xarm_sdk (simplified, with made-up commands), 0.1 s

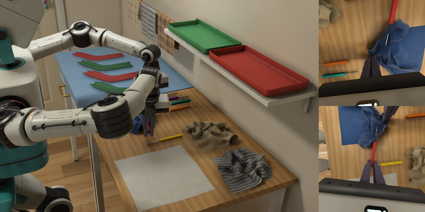R 482 -135 828, 7 25 -97, 96 -27 0, 10. L 561 33 794, 0 -1 -100, -100 0 0, 2. Base. Camera 96 -1138 1554, 34 80 -50, 92 -39 0
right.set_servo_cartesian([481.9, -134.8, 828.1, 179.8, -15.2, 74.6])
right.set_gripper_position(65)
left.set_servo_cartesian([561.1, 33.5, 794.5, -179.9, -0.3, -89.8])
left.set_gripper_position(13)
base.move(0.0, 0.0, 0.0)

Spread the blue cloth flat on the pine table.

right.set_servo_cartesian([481.9, -134.6, 828.2, 179.8, -15.2, 74.6])
right.set_gripper_position(2)
left.set_servo_cartesian([560.9, 35.7, 796.5, -179.8, -0.3, -89.8])
left.set_gripper_position(15)
base.move(-0.1, 0.0, 0.0)
